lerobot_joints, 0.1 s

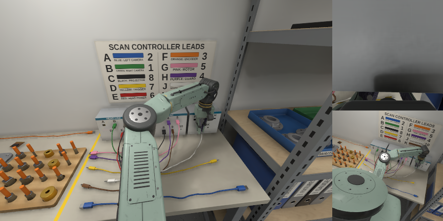R joints -11 108 93 71 -106 -92 -61, 790 -261 48, 4 0 -100, 2 -100 0, 11. Torso joints 596. Base. Camera 246 -10 489, 86 -10 -49, -11 -99 0
{"j1.pos": -11.2, "j2.pos": 107.9, "j3.pos": 92.7, "j4.pos": 70.7, "j5.pos": -105.8, "j6.pos": -92.1, "j7.pos": -60.8, "grip.pos": 9, "t1.pos": 596.1, "forward.pos": 0.0, "left.pos": 0.0, "turn_left.pos": 0.0}

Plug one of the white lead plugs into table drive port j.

{"j1.pos": -11.3, "j2.pos": 107.9, "j3.pos": 92.6, "j4.pos": 70.9, "j5.pos": -105.8, "j6.pos": -92.0, "j7.pos": -60.9, "grip.pos": 18, "t1.pos": 596.2, "forward.pos": 0.0, "left.pos": 0.0, "turn_left.pos": 0.0}
